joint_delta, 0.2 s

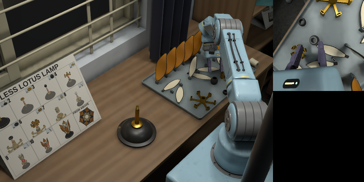R joints 47 79 1 48 -42 112 -42, 439 -427 70, -47 40 -78, 64 76 0, 43. Torso joints 533. Base. Camera -205 781 1139, 50 -54 -67, -73 -69 2

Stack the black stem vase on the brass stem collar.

R500506500498503491505500 B500500500
